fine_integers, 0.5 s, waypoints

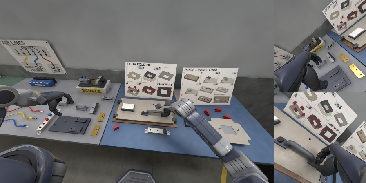R 492 -144 63, 0 0 -100, 100 1 0, 8, tips 15 34 124, 25 57 125, 7 58 125, -10 43 56, -22 41 51. L 362 428 200, 0 0 -100, -100 0 0, 61, tips 15 -9 124, 24 -84 125, 7 -84 125, -10 -41 66, -21 -39 59. Base. Head 7 43. Camera 114 11 596, 72 9 -68, 12 -99 0
49222,-14390,6320,22047,22307,-8,830,1515,3422,12359,2464,5690,12519,653,5814,12502,-990,4309,5577,-2173,4146,5081,36197,42836,19991,-22194,22189,43,6060,1462,-856,12397,2377,-8444,12525,658,-8388,12494,-984,-4066,6577,-2123,-3884,5942,0,0,0,1211,7520

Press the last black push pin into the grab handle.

49222,-14390,4320,22002,22415,-17,0,1819,5995,11290,2084,4294,11925,584,4529,11886,-1002,4336,5557,-2126,4125,5118,36238,42831,19978,-22306,22106,43,6034,1464,-886,12374,2380,-8438,12527,659,-8382,12497,-988,-4039,6505,-2059,-3900,5875,-1,26,1,1191,7515
